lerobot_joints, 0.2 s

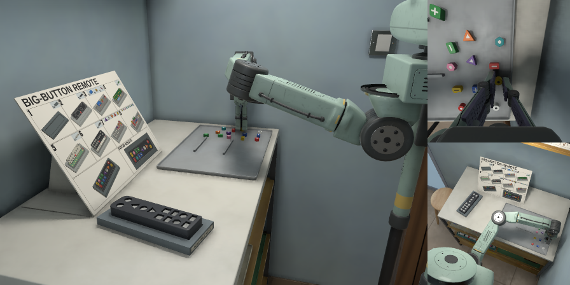R joints 5 107 92 81 -107 -90 -82, 630 -418 33, 0 0 -100, -6 -100 0, 14. Torso joints 597. Camera 444 846 419, 22 -92 -34, -97 -23 0
{"j1.pos": 4.6, "j2.pos": 106.7, "j3.pos": 92.5, "j4.pos": 81.0, "j5.pos": -107.0, "j6.pos": -90.4, "j7.pos": -82.1, "grip.pos": 11, "t1.pos": 596.7}

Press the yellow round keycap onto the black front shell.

{"j1.pos": 3.3, "j2.pos": 109.6, "j3.pos": 91.3, "j4.pos": 80.7, "j5.pos": -109.7, "j6.pos": -92.1, "j7.pos": -81.4, "grip.pos": 7, "t1.pos": 597.1}
